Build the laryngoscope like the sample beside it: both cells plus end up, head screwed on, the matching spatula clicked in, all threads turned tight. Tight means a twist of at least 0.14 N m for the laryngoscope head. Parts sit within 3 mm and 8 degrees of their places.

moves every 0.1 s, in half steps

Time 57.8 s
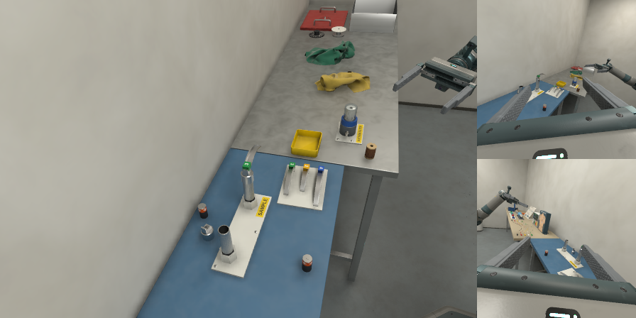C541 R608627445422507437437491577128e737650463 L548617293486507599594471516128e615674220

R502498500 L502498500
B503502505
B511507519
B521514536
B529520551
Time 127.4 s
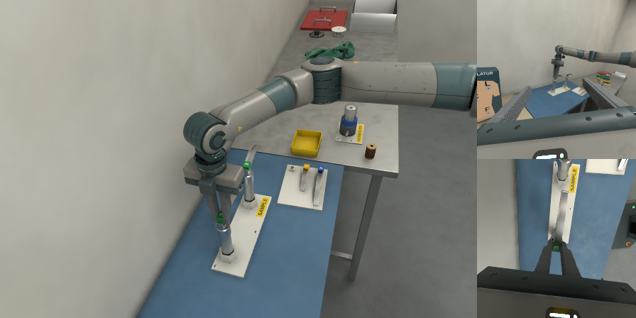C541 R473666383500600500593500463019e542602434 L537617248456507590585471544128e623674198

hold
R502504502
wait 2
R502502502
R502506502
R502510502
R502516502
R502520502
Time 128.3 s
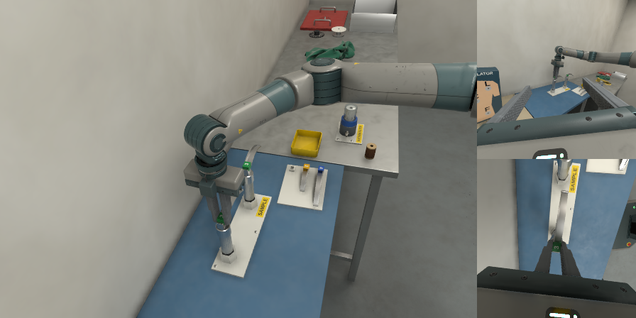C541 R473667383500600500593500463019e542603434 L537617247456507590585471544128e623674198

R502524502
R502528502
R502532502
R502536502
R502540502
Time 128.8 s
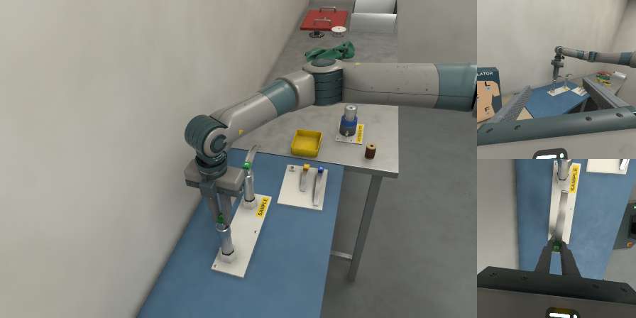C541 R473667383500600500593500463020e541603434 L537617247456507590585471544128e622674198

R500500502
hold
hold
hold
hold
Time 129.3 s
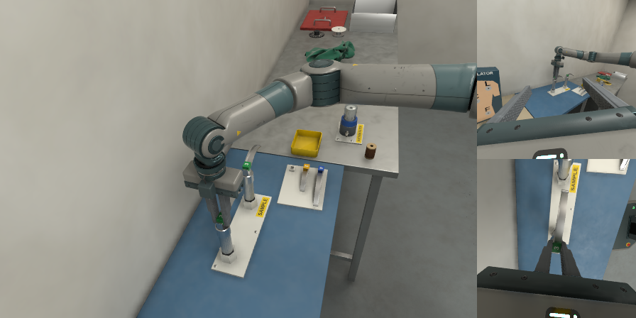C541 R473668383501600500593499463019e541603434 L536617248456507590585471544128e622674198

R502494502500500502500
R502492502
R502488500
hold
R502488502
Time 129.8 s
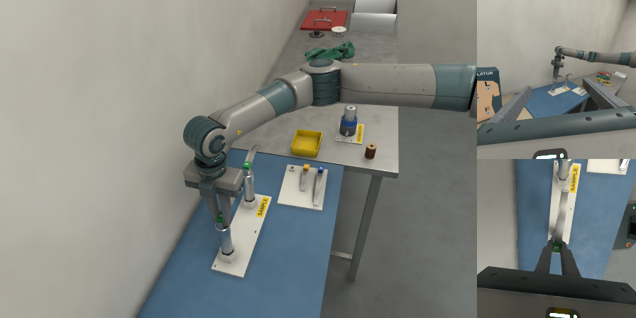C541 R473667383500600500593500463019e542603434 L537617248456507590585471544128e623674198

hold
hold
R502496502
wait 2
R502498502500500500537
R502494502
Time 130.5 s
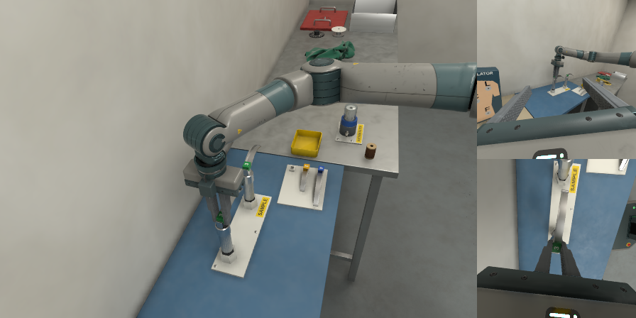C541 R473667383500600500593500463019e542602434 L537617248456507590585471544128e623674198

R504466501500500502500
R506434501499500506500
R521404502499500515500
R544394503499500525500
R568398504499500533500
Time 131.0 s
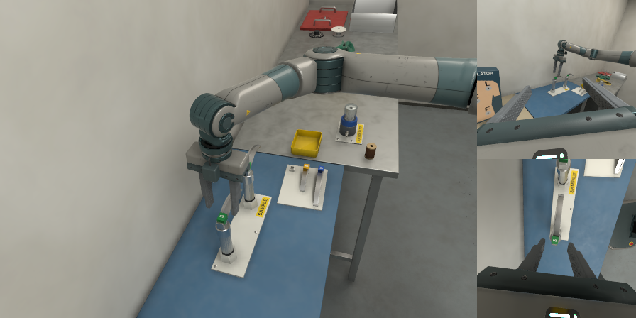C541 R476653383492600500593507463056e544596440 L536617247456507590585471544128e623674198

R583412505499500533500
R575436505500500527500
R558458502500500518500
R543472499499498513500e516540517
R529480500e507566503
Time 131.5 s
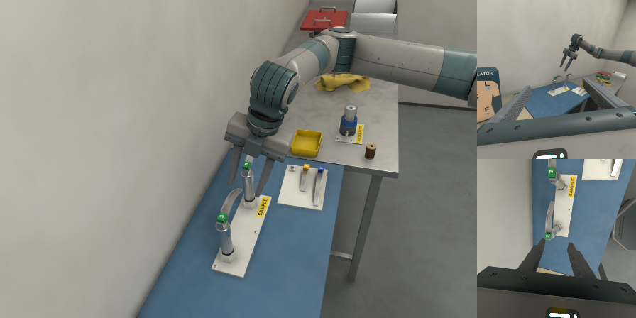C541 R489639383473596501589526463056e553593452 L537617248456507590585471544128e622674198

R517492503498500502500
hold
hold
hold
hold
hold
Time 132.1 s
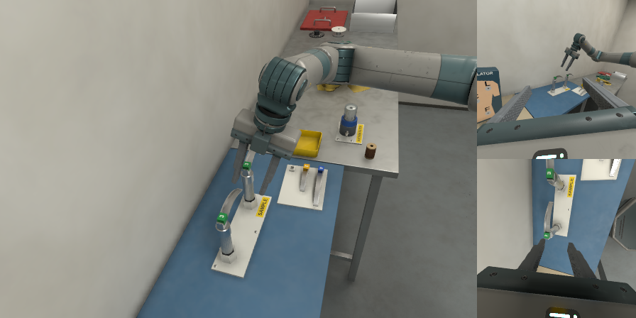C541 R492638383471596500589527463056e553600452 L537617248456507590585471544128e623674198

hold
R505500503
hold
hold
hold
hold
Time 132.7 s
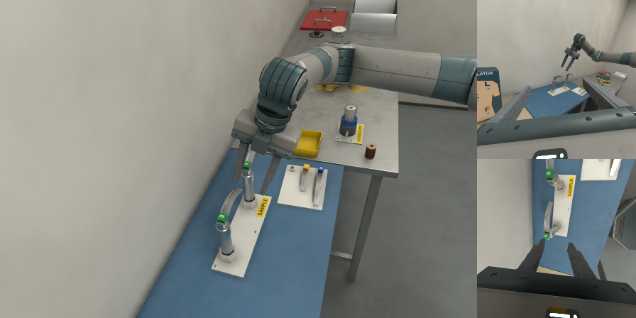C541 R492638383471596500589527463056e554600452 L537617248456507590585471544128e623674198

hold
hold
hold
hold
hold
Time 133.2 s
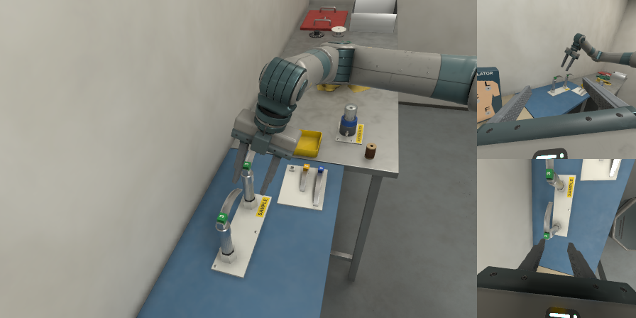C541 R492638383471596500589527463056e554600452 L537617248456507590585471544128e623674198

done
